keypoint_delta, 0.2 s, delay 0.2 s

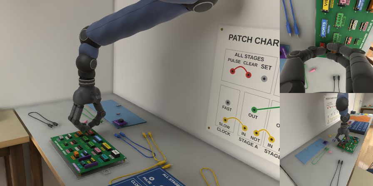R -188 456 970, 1 100 1, -78 1 -62, 1, tips 0 -13 159, 15 10 161, -15 10 161. Camera 507, 1 30 95, 100 -4 0

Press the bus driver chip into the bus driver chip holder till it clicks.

R461516439496500495502500502t500510494i500491495m500492495
